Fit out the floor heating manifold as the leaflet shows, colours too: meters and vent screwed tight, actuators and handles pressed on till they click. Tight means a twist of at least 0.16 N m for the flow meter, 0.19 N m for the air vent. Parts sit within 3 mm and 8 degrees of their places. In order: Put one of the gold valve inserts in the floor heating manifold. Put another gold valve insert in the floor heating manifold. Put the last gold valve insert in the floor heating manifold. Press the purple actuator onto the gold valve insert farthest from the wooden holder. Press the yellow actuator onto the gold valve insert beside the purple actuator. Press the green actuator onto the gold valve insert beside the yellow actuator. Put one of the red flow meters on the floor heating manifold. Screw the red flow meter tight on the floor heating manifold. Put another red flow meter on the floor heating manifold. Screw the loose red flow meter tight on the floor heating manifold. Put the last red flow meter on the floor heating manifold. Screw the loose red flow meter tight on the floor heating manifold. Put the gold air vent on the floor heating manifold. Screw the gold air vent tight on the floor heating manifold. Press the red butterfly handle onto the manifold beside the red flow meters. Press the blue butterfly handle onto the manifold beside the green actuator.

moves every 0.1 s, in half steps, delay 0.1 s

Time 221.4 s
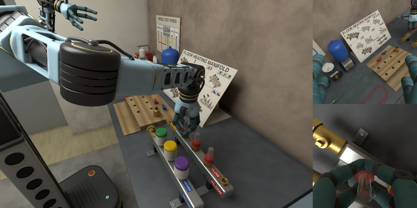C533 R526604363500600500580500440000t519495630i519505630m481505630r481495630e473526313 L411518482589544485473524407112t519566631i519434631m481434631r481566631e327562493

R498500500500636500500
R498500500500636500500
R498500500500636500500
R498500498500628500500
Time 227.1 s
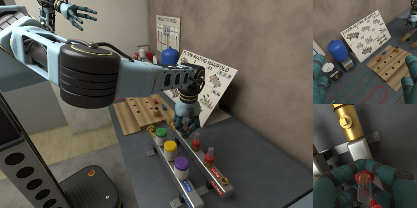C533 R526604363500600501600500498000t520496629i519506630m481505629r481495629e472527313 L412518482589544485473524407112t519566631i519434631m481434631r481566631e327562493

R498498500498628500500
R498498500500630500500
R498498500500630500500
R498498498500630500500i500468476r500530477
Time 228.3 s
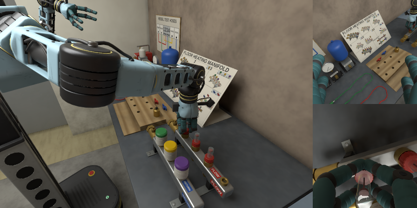C533 R526604363500600500510500400000t519495629i519504630m481507630r481497629e473527313 L411518482589544485473524407112t519566631i519434631m481434631r481566631e327562493

R498500500500560500500
R498500500500582500500
R498500500500586500500
R498500500500562500500
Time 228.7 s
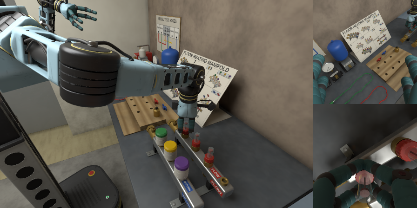C533 R526604363500600501476501403000t519494630i519503629m481507631r481498628e473527313 L411518482589544485473524407112t519566631i519434631m481434631r481566631e327562493

Ri500471477r500527479
Rm500464473r500525480
hold
hold
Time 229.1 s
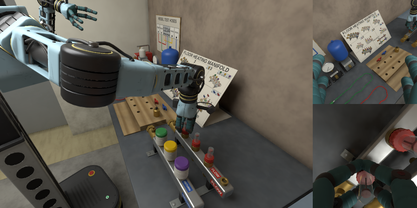C533 R526604364500600500457501410000t519493630i519502629m481509632r481501627e473527313 L412518482589544485473524407112t519566631i519434631m481434631r481566631e327562493

Ri500472478r500523481
R496500496t500515491i500482486m500473482r500514489
Rt500498498i500504498m500495495r500493500
R496496496t500485501i500520502m500512499r500477504
R498472496t499485502i500524503m500514500r500473505
R498442498i500529505r500469506
R496416502500494500500i500521503r500475503
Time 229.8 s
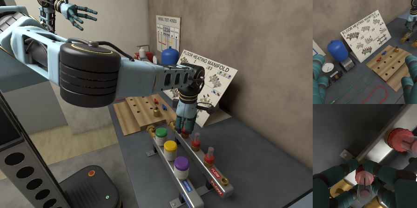C533 R526603363500600500457501410014t519481631i519511629m481517631r481490628e472526313 L412518482589544485473524407112t519566631i519434631m481434631r481566631e327562493

R493410510500480500500i500506501r500494501
R485430525500450500500i500498500r500503500
R476464541500418502500
R469496552500396502500
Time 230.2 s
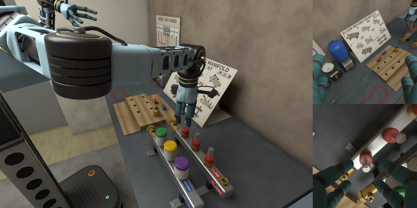C533 R525589365501600501468501405035t518476631i519528632m481524631r481471631e471522311 L411518482589544485473524407112t519566631i519434631m481434631r481566631e327562493

R465514558500384500500r500502500
R465522560500380500500
R463524560500380500500i500499500r500501500
R463524560502380500500
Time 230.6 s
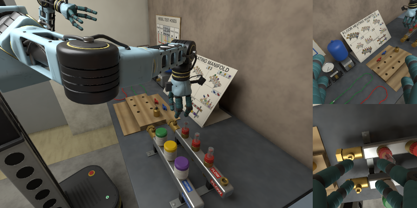C533 R519589375500600500533500406033t518476631i519525631m481524631r481475631e473526314 L411518482589544485473524407112t519566631i519434631m481434631r481566631e327562493

R463524560502378500500
R463524560502378500500
R465524560500378500500
R465524560500380500500e512528535
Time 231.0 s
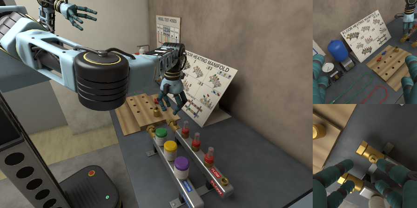C533 R513593385500600500588500452032t518476631i519524631m481524631r481476631e476533319 L411518482589544485473524407112t519566631i519434631m481434631r481566631e327562493

R465524560502380500500
R463524560502380500500
R463524560502378500500
R463522560500378500500
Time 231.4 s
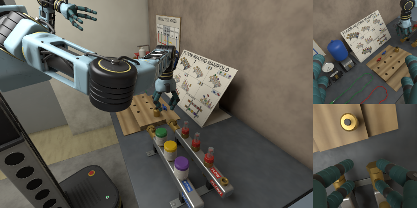C533 R507597396500600500597500523032t518476631i519524631m481524631r481476631e478538326 L411518482589544485473524407112t519566631i519434631m481434631r481566631e327562493

R465522560500380500500
R467522556502386500500
R469520552502394500500
R474518541502414500500
